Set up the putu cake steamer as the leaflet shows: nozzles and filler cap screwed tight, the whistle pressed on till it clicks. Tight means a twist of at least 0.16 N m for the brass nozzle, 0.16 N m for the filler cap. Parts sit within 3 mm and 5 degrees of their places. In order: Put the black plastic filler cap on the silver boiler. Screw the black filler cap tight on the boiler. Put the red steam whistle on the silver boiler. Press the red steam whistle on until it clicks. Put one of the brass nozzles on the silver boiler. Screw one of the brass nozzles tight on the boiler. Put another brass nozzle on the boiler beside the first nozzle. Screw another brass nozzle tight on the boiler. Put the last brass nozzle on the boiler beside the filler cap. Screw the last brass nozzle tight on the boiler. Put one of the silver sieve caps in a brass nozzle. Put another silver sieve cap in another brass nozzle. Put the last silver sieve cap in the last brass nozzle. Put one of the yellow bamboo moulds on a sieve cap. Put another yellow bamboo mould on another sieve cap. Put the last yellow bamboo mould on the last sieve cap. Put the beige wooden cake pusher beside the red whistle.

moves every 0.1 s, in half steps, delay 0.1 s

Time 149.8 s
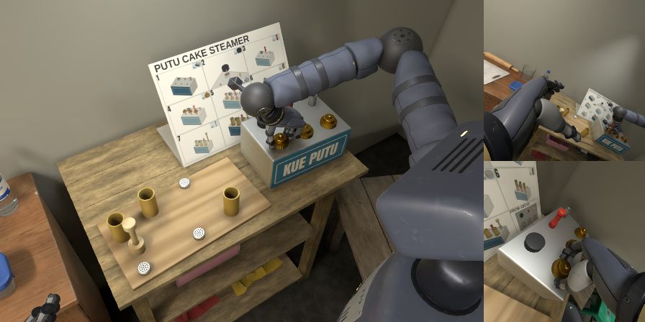C548 R528680431500600500577500564042t514517624i524575626m506575626r490543556l478542551e584612431 L462614287535532588590515458096t515512623i521394624m504394625r487393622l472396602e469683230

R500500500500464500500
R502500500500438500500t501499500i500502500m500502500r500499502l500499501
R502500500500416500500t501500500r500498506l501498505e558496502
R502498500500404500500r500499505l500499503
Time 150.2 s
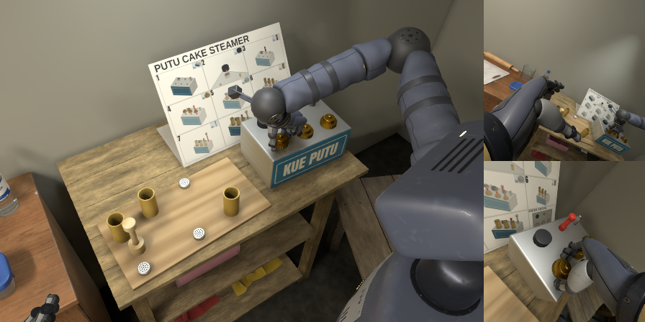C548 R528680431500600500551500586047t514515624i524577626m506578626r490542557l478542552e588612431 L461614287535532588590515458096t515512623i521394624m504394625r487393622l472396602e469683230

R500498498500400500500r500499503l501498505
R500500500500400500500r500500502l500499504e602526496
R500500500500402500500r500500502
R501500498500402500500r500500502e607558484
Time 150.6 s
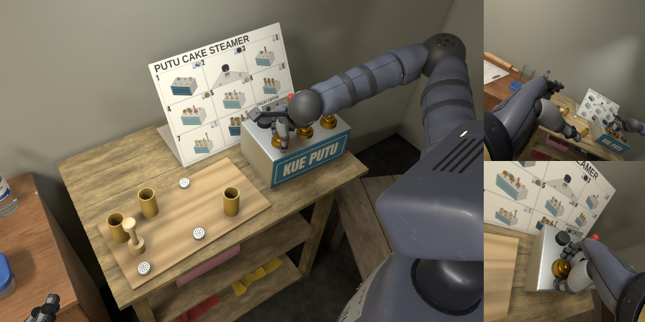C548 R528680431500600500477500597048t515515624i524578626m506578626r490541562l478539557e607615431 L462614287535532588589515458096t515512623i521394624m504394625r487393622l472396602e469683230

R502500500500400500500r500500502l501500501
R502500501500404500500r500500502l501500501
R500500502499412502500r500500502
R500500502498418500500
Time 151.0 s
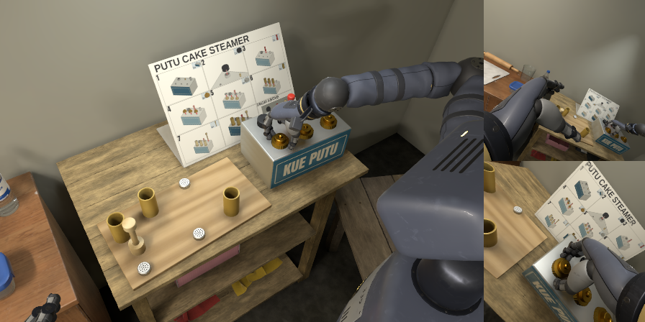C548 R528680431501600501418500557048t515515624i524578626m506578626r490541564l479539559e627626427 L462614287535532588589515458096t515512623i521394624m504394625r487393622l472396602e469683230

R499500502498420500500r500499501
R499500502498420500500
R500500502500420500500
R500498500500418502500
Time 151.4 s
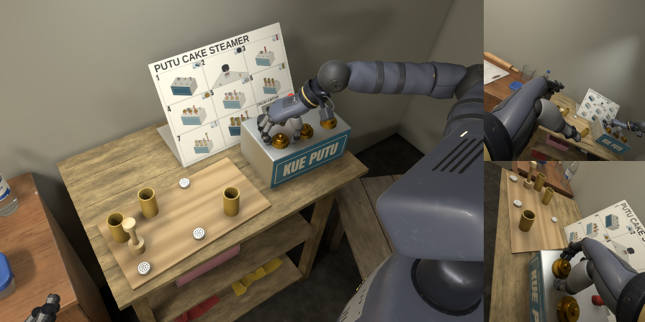C548 R528680431501600500400501499048t515515624i524578626m506578626r490540566l479539559e631629425 L462614287535532588590515458096t515512623i521394624m504394625r487393622l472396602e469683230

R500500500500414500500
R500500500500406500500
R500500498498416500500t500505500i500495500m500494500
R498500499499450502500
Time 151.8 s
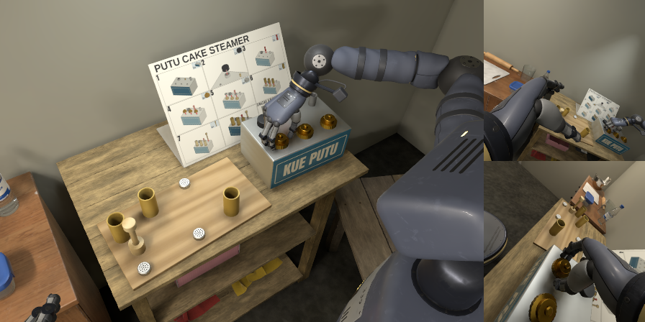C548 R528680431500600500422501438048t515515624i524578626m506578626r490540566l479539559e622627429 L462614287535532588590515458096t515512623i521394624m504394625r487393622l472396602e469683230

R500500500500482500500t500505500i500495500m500494500
R502500500500494500500t500499500i500499500
R502500500500506500500t501505499i499496499m500497498
R502500500500530500500t501512498i499493499m500494498r500500497l500500498
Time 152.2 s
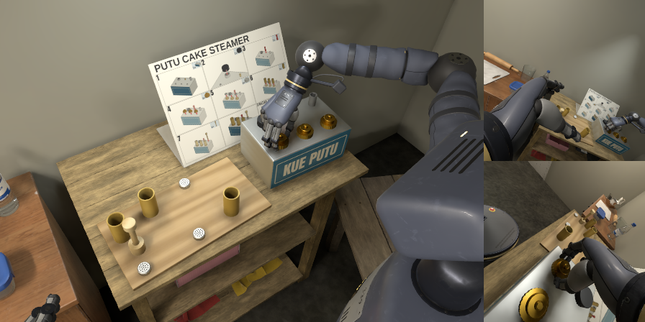C548 R528680431500600500432500427041t515517624i524574626m506573626r490540566l479539559e617626430 L462614287535532588590515458096t515512623i521394624m504394625r487393622l472396602e469683230

R502500500502554500500t502518496i499491498m500492497e542502486
R502500500502574500500t502517497m500492498r500500497l501500497
R502500500500584500500t502517497i499491498m500490497r500500497
R502500500500586500500l501501498
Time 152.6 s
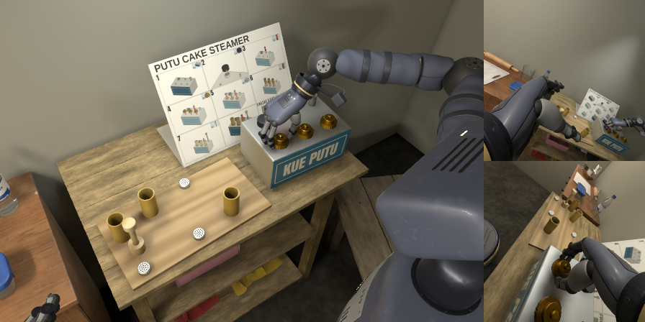C548 R528680431501600500407501464038t514520624i524573625m506573625r490540563l479539557e625627428 L462614287535532588590515458096t515512623i521394624m504394625r487393622l472396602e469683230

R500500500500582500500r500500497l500500498
R500500500500580502500r500500497l500500498
R502500500500580502500
R502500500500582500500t503517497r500501497l500501498
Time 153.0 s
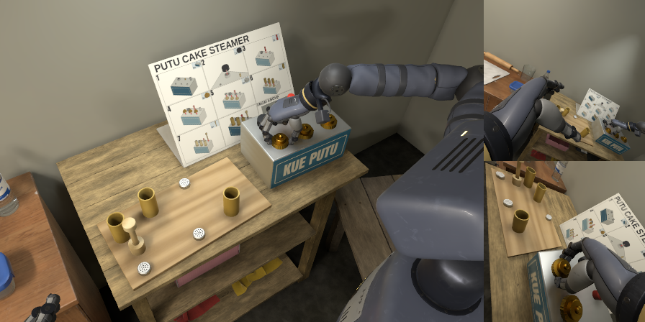C548 R528680431500600500403500525038t514520624i524573625m506573625r490540559l479540554e632630425 L462614287535532588590515458096t515512623i521394624m504394625r487393622l472396602e469683230

R500500500500586498500
R500500498500590500500
R500500498500594500500r499501499l500501498
R500500498500598500500e408460527
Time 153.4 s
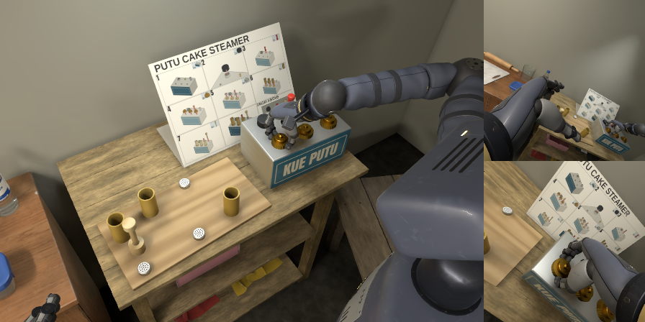C548 R528680431500600499439500579038t515520624i524573625m506573625r490541557l479541552e625627428 L462614287535532588590515458096t515512623i521394624m504394625r487393622l472396602e469683230

R500500498500600498500
R500500500500602498500r500502499e388462515
R500500500500602498500
R500500498500600498500e402478501
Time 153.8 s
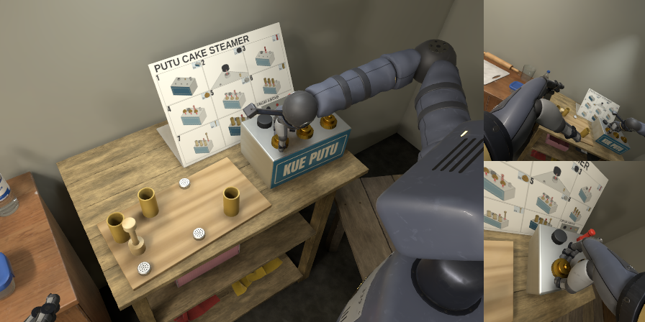C548 R528680431499600500510501600038t514519624i524573625m506572625r490542556l478541551e605620432 L462614287535532588590515458096t515512623i521394624m504394625r487393622l472396602e469683230

R500500498500600498500e409464491
R500500498500596498500t503514497i499493499m500493498e422454484
R500498498500566498500t501505500i500497500m500497500e452466487
R498498500500528498500t500499500i500501500m500501500
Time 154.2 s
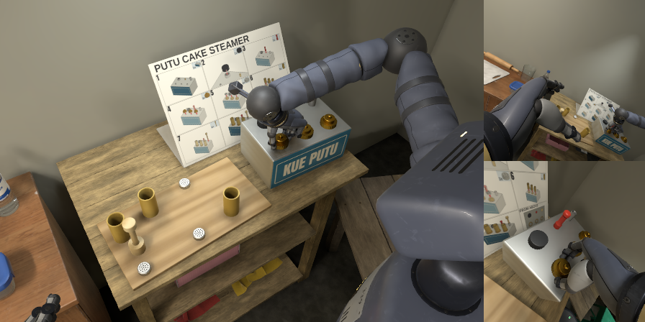C548 R528680431499600501572500569039t514519624i524573625m506573625r490543556l478541551e586613431 L462614287535532588590515458096t515512623i521394624m504394625r487393622l472396602e469683230

R500500500498508499500t500498500i500502500m500502500
R500500500t501497500i500503500m500503500
Rt501497500i500503500m500503500
Rt500498500
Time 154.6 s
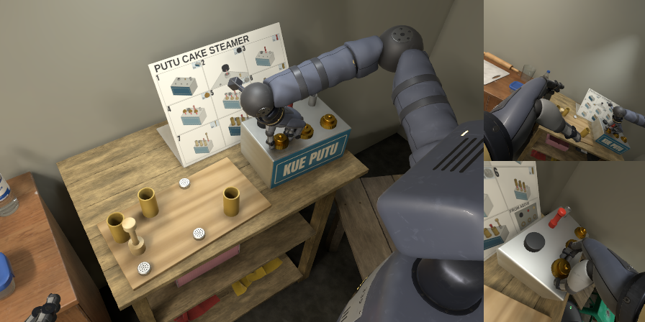C548 R528680431500600500577500564044t514516624i524576625m506575626r490543556l478541551e583611430 L462614287535532588590515458096t515512623i521394624m504394625r487393622l472396602e470683230

R500500500500498500500t500499500m500502500r500498504l500499503
R502500500500480500500r500499504
R502500500500456500500r500498507l501498506
R502500500500432500500l500499504
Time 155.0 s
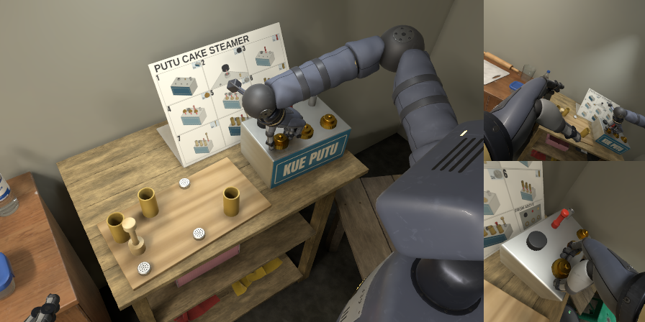C548 R528680431500600500569500572048t514515624i524577625m507578626r490542559l478540553e584611430 L461614287535532588590515458096t515512623i521394624m504394625r487393622l472396602e470683230

R500500500500412500500r500500504l500500502e563500503
R500500500500402500500t501501500r500500502l500500502
R501500498500400500500r500500502l501499502
R501500498500402500500l501499503
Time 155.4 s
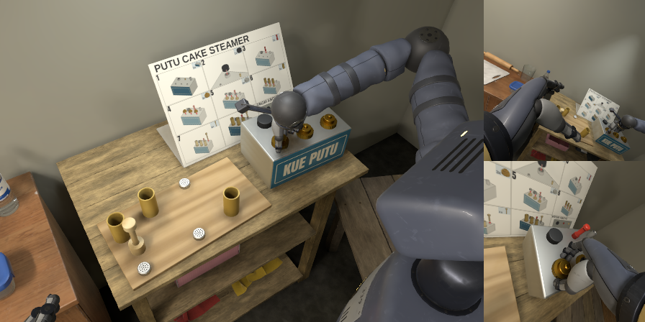C548 R528680431500600500509500600047t515515624i524577625m506578626r490541564l478539557e597612431 L462614287535532588590515458096t515512623i521394624m504394625r487393622l472396602e470683230

R500500500499402502500r500500502
R500500502498400500500
R502500501500400500500
R500500500500408502500
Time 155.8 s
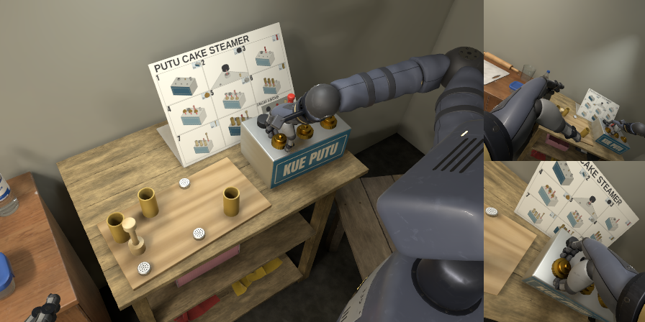C548 R528680431501600499438501579047t515516624i524577625m506578625r490541566l479539560e620622429 L462614287535532588589515458096t515512623i521394624m504394625r487393622l472396602e469683230

R500500500500414502500
R500500502498418500500
R500500502498420500500
R500500502500420500500
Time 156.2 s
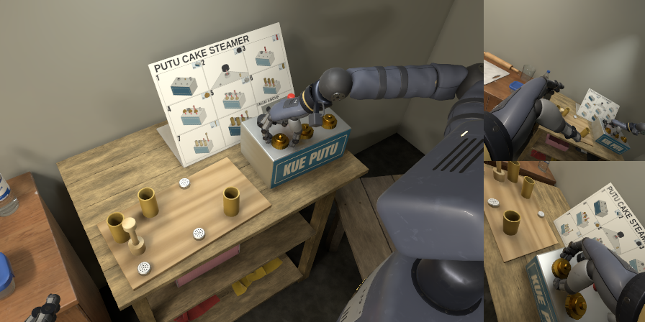C548 R528680431501600500403501525047t515516624i524577625m506578626r490541566l479539560e631629425 L462614287535532588590515458096t515512623i521394624m504394625r487393622l472396602e469683230

R500500500500418500500
R500500500500416500500
R500500500500412500500
R500500500500406500500t500501500i499499500m500499500
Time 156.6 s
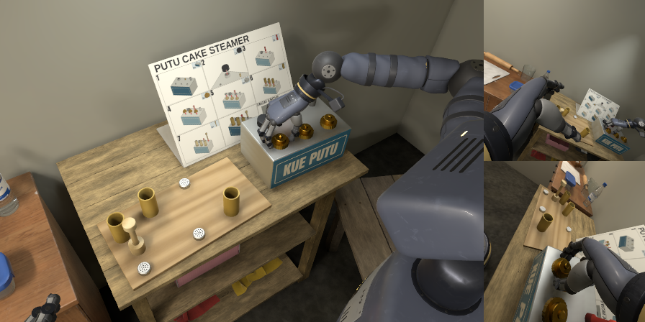C548 R528680431501600500407501463047t515516624i524577625m506578626r490541566l479539560e628628427 L462614287535532588590515458096t515512623i521394624m504394625r487393622l472396602e469683230

R498500499499424502500t500505500i499495500m500495500
R498500499499462502500i500495500
R502500500500488500500t500505500i500495500m500495500
Rt500499500i501500500
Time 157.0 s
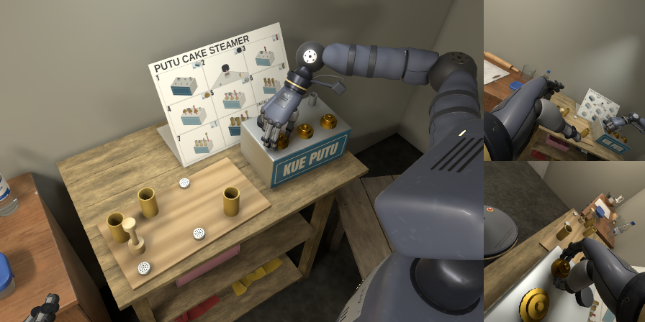C548 R528680431500600500431500427041t515518625i524575626m506574626r490541566l479539560e618626430 L461614287535532588590515458096t515512623i521394624m504394625r487393622l472396602e469683230

Rt500506499i499496499m500496499r500500499l500500499
R500500500t501513498i499493499m500493498r500500497l501500498
Rt501518496i499491498m500492497l501500497
R502500500500514500500t501518496i499491498m500491497r500500497
R500500500500536500500t501520496i499490498m500490497r500500497l501500497
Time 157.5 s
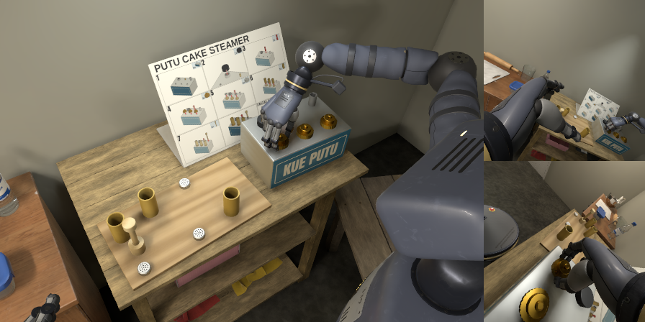C548 R528680431500600500431500428039t515519624i524573625m506573625r490541564l479539557e617625430 L462614287535532588590515458096t515512623i521394624m504394625r487393622l472396602e469683230

R502498500500558500500t502520495r500500497
R502500500500576500500t503521495i498490498r500500497l500500498
R500500500500584500500t503523494i498488497m499488496r500500497l500500498
R500500500502584500500t504526493i498487497m499487495l500500498
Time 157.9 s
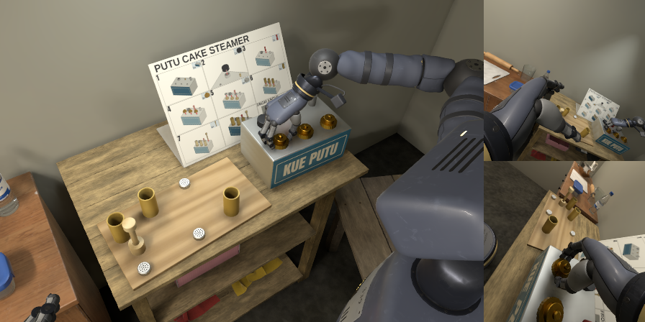C548 R528680431500600500405500468038t514520624i524573625m506573625r490541560l479539555e626628427 L462614287535532588590515458096t515512623i521394624m504394625r487393622l472396602e469683230

R500500500502580500500t504527492i498486497m500486495r500501497l500501498
R500498500500580500500
R500498500500582500500l500501499
R500500500500582500500
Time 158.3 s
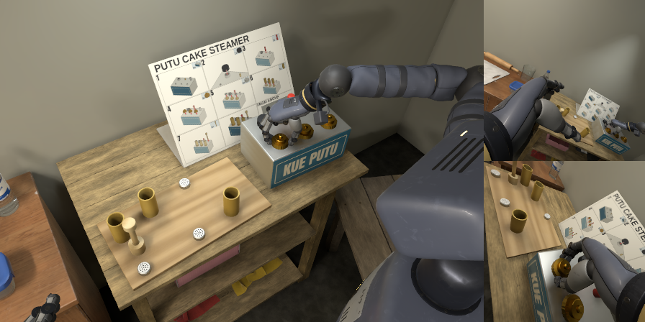C548 R528680431501600500404501528037t515521624i524573625m506573625r490541557l479540552e632630425 L462614287535532588590515458096t515512623i521394624m504394625r487393622l472396602e469683230

R500500500500586500500r499501499l500501499
R500500500500592500500
R500500500500598500500e420468528
R500500500500602498500
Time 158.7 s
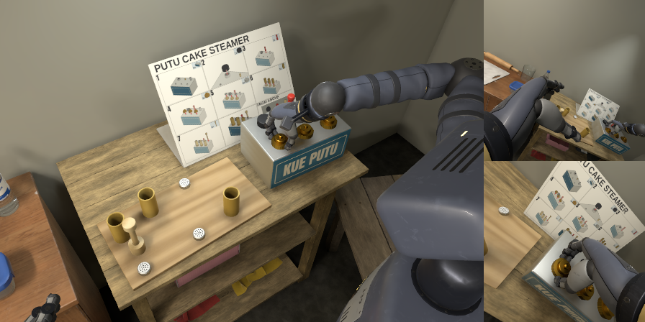C548 R528680431499600499442500582038t515520624i524573625m506573625r490542557l478541551e625628428 L462614287535532588590515458096t515512623i521394624m504394625r487393622l472396602e469683230

R500500500500606498500e386460521
R500500500500608498500
R500500500500608498500e390476506
R500500498499606496500e398462496
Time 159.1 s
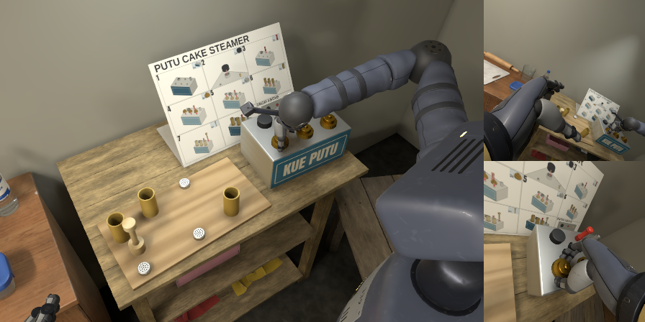C548 R528680431499600500518500598038t513520624i524573625m507573625r490542557l478541551e602620433 L462614287535532588590515458096t515512623i521394624m504394625r487393622l472396602e469683230

R502500500500580498500t508528493r500501499l500501500e430458490
R502498500500538500500
Rt513527493
hold
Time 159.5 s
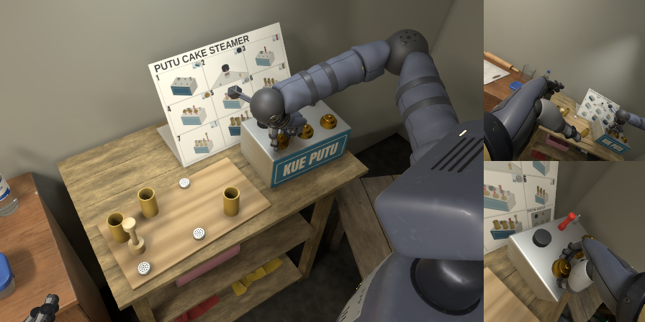C548 R528680431500600501560500580037t509521624i524572625m507573625r490543556l478542551e588614432 L461614287535532588590515458096t515512623i521394624m504394625r487393622l472396602e470683231

Rt513528492m498486496
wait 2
Rt513528492
hold
Rt514528492i497486497
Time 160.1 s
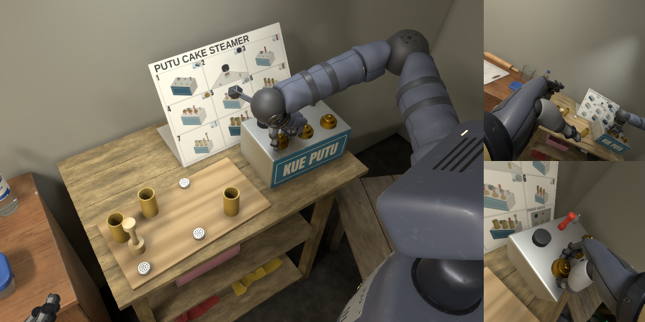C548 R528680431500600500559500581037t512520624i524572625m506572625r490543556l478542551e588614432 L462614287535532588590515458096t515512623i521394624m504394625r487393622l472396602e470683231

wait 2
R498498500500518500500
R498498500500534500500t515529492e474490494
R498498500500532500500e478482493
R498498500500524500500t513522495i498489498m500490497
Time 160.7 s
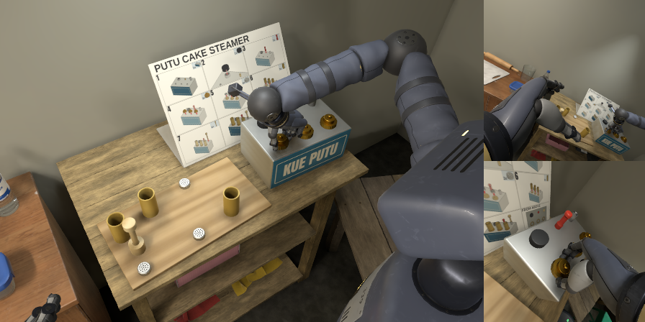C548 R528680431500600500568500574037t511520624i524572625m506572625r490543556l478542551e586613431 L462614287535532588590516458096t515512623i521394624m504394625r487393622l472396602e470683230

Rt505507499i499496499m500497499
R497498505500504500500t500499500i499500500m500501500
Rt501498500i499502500m500503500
Rt502497500i500503500m500504500
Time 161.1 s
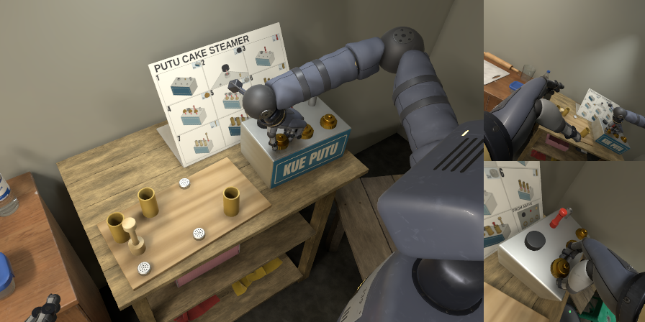C548 R529680431500600500574500568039t509519624i524573626m506572625r490543556l478542551e584612431 L462614287535532588590516458096t515512623i521394624m504394625r487393622l472396602e470683231

R498500500t502497500i500504500m500505500
R500502500498500500500t503492500i500507500m501509500r500498504l501498502
Rt503494500m501506500r500499503l501497503
Rt503497500r500498507l501498505
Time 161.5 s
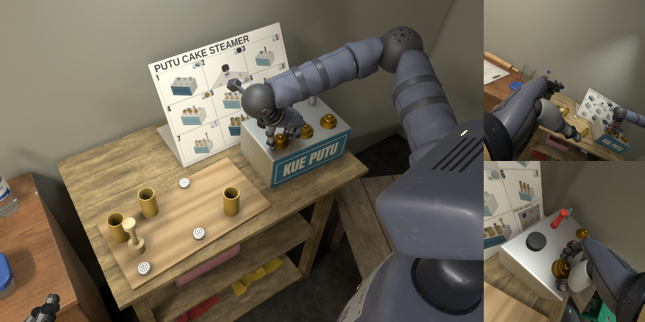C548 R528680431500600500574500567049t511514624i524578626m506579625r490542557l478541551e584612431 L462614287535532588590515458096t515512623i521394624m504394625r487393622l472396602e470683230

Rt502500500
Rr500500504
Rr500500502l500500502
Rr500500502
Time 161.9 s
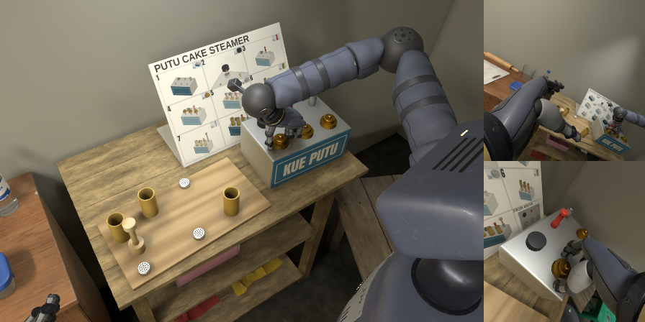C548 R528680431500600500574500567056t514511624i524582626m507582625r490541563l479539556e584612431 L462614287535532588590515458096t515512623i521394624m504394625r487393622l472396602e470683231

Rl500500502
R500500498r500500502
Rl501500502
hold
R500490500e499488496
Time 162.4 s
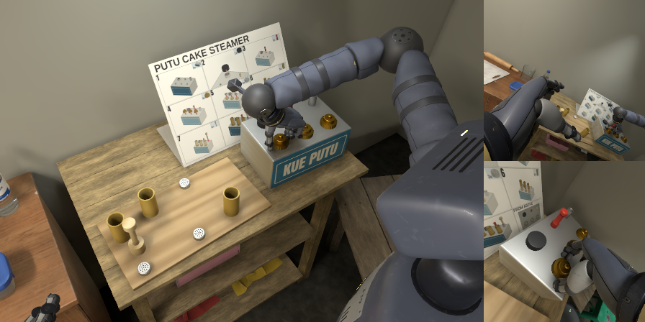C548 R528680431500600500574500567056t514511624i524582626m507582625r490541566l479539559e584612431 L462614287535532588590515458096t515512623i521394624m504394625r487393622l472396602e470683231

R502472500
R498456499502500501500t501505500i500495500m500495500
R495450497505498503500e505462488
R485458496508492506500t501505500i500495500m500495500e496458484
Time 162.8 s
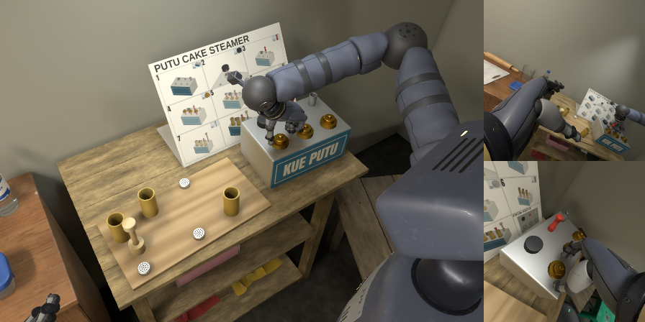C548 R528673431499600501574500567051t515513624i524580626m507580625r490541566l479539560e585609430 L462614287535532588590515458096t515512623i521394624m504394625r487393622l472396602e470683230

R471476491511484510500t500504500i500497500m500496500e489474488
R462494489513478511500t500504500i500497500m500498500r500500499l500500499
R460506487515474511500t500502500i500498500r500499500l500500499
R460514489517472510500t500504499i500496499m500497499r500500499
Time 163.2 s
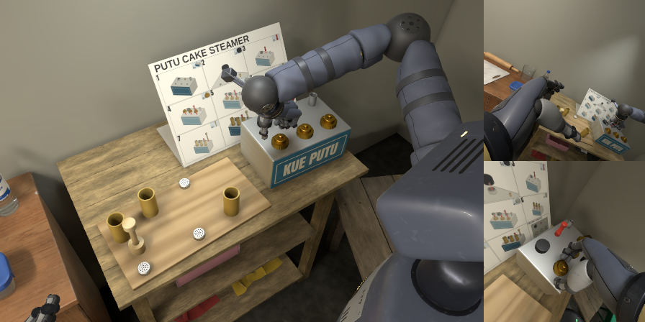C548 R521669429491599509564499576042t515518624i524575626m506575625r490541566l479539559e583603427 L462614287535532588590515458096t515512623i521394624m504394625r487393622l472396602e469683230

R460516489517470510500t500500501i500500499m500499500r500499500l500500501
R462518489515470511500t500499500i500501500l500500501
R464518488515472511500m500501501
R462518489512472507500m500501500
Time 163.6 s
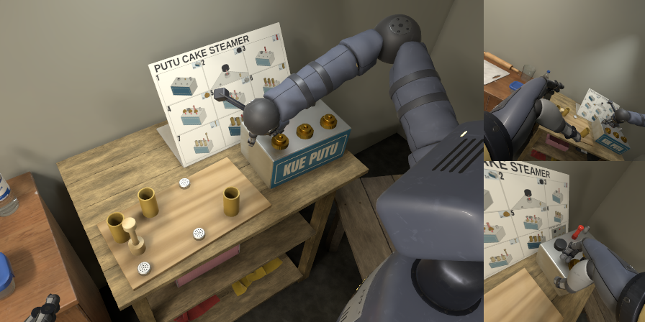C548 R512673427481596518546493589040t515519624i524575625m507574625r490540566l478539560e578603427 L462614287535532588590515458096t515512623i521394624m504394625r487393622l472396602e469683230

R462520489508470500500r500501500
R463520491507470496500
R463520492505472497500
R463520491506472499500
